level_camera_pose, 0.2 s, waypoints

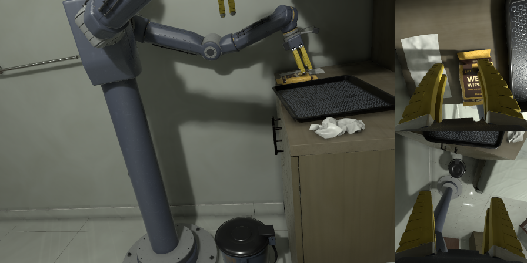R 93 24 987, 0 100 0, -9 0 -100, 110. L 428 307 1285, 30 95 -5, -18 0 -98, 70. Camera 1252, -7 37 92, 98 18 0
R523506497500600500491500400110 L607577571530595495482500402070

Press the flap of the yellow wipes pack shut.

L607578571531595494482500402069
